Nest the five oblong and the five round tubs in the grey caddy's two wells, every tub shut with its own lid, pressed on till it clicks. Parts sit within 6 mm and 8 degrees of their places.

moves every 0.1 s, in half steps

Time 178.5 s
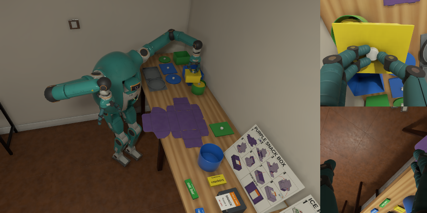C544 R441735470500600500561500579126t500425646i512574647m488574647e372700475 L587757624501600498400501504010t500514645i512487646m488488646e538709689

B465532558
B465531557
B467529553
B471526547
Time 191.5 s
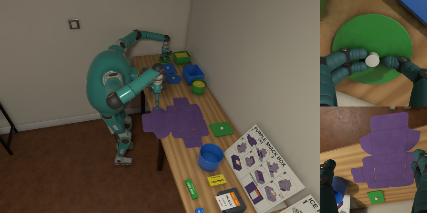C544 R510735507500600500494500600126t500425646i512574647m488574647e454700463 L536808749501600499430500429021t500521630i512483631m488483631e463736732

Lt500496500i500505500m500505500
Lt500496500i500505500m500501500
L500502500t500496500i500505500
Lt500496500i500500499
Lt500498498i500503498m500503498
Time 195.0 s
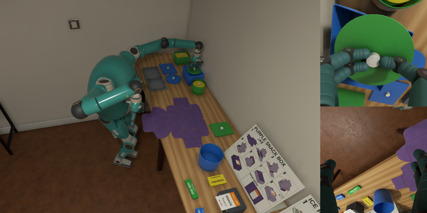C544 R478735463500600500532500595126t500425646i512574647m488574647e410700443 L599776651500600498413499451013t500517629i512487631m488486631e529727677

Lt500491495i500511493 B512475432
B511478439
B509481448
B507485458
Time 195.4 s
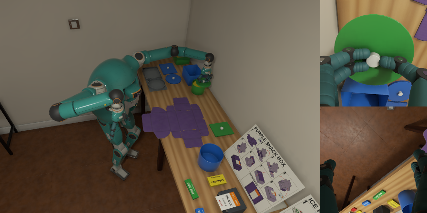C544 R457735446500600500549500587126t500425646i512574647m488574647e386700440 L612776608500600499405499468013t500517629i512487631m488486631e547727647

B505489470
B503494483
hold
hold
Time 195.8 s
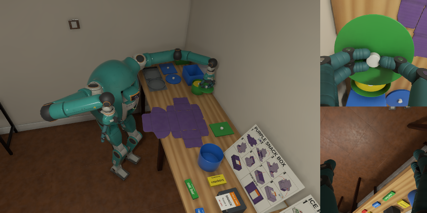C544 R449735441500600500555500584126t500425646i512574647m488574647e378700440 L613776594500600499403499474013t500517629i512487631m488486631e552727637

hold
hold
hold
hold
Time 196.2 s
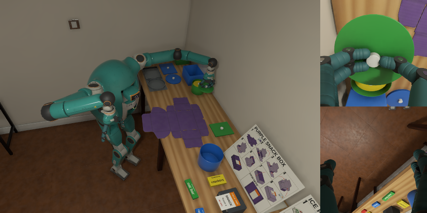C544 R449735442500600500555500584126t500425646i512574647m488574647e379700440 L613776595500600499403499474013t500517629i512487631m488486631e552727637

hold
hold
L494506524504500500500
L487514550506500498500
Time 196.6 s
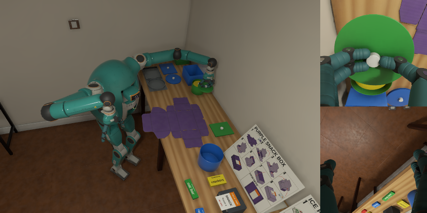C544 R449735441500600500555500584126t500425646i512574647m488574647e379700440 L613777598500600501403500474013t500517629i512487631m488486631e551727639

L481520572506500498500
L477522586508500500500
L477522586508500500500
L479522576506500498500
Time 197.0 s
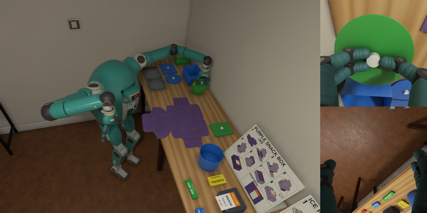C544 R449735442500600500555500584126t500425646i512574647m488574647e379700440 L609781614501600505403502474013t500517629i512487631m488486631e545725651

L485522554
L490522534502500500500
L496520516
L500512504
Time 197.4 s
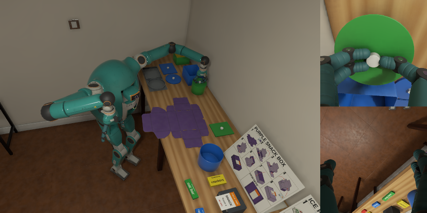C544 R449735442500600500555500584126t500425646i512574647m488574647e379700440 L606786623502600507404504474013t500517629i512487631m488486631e541724657

L500506500
L500502500
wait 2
L500498500
L500496500t500490495i500512492m500511494
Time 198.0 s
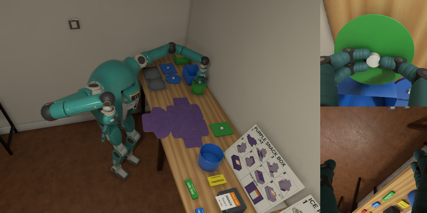C544 R449735442500600500555500584126t500425646i512574647m488574647e379700440 L606786623502600507404504474013t500517629i512487631m488486631e541724657

L500496504t500491497i500511493m500510495
L498498506t500491496
L498500508
L498500508
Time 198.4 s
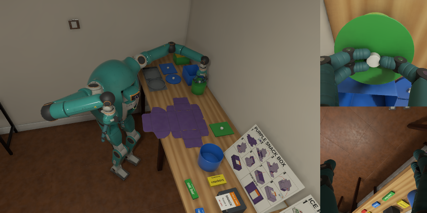C544 R449735442500600500555500584126t500425646i512574647m488574647e379700440 L606786624502600507404504474013t500517630i512487631m488486631e540724658

L498502506496500500500
L498502504492500498500
L498504506492500498500
L500506504492500498500
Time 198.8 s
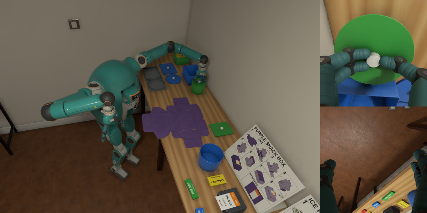C544 R449735442500600500555500584126t500425646i512574647m488574647e379700440 L606787625503600502404503474013t500517630i512487631m488486631e538723660

L500506502492500498500
L500506502494500498500
L498516502t500490495i500512492m500511493
L498526502t500488494i500513491m500512493
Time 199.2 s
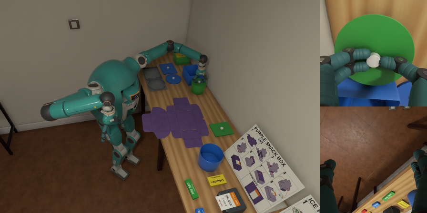C544 R449735442500600500555500584126t500425646i512574647m488574647e379700440 L606787625505600498404504473013t500517629i512487631m488486631e537722661

L498526502t500487494i500514491m500513493
Lt500486492i500513493
L500524502
hold
L498522502
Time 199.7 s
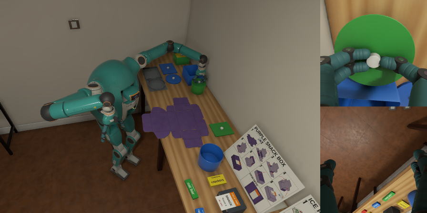C544 R449736441500600500555500584126t500425646i512574647m488574647e379700440 L606788625505600498404504473014t500517628i512487630m488486630e537723661

L498512502
L498500502
L500486502
L500474498
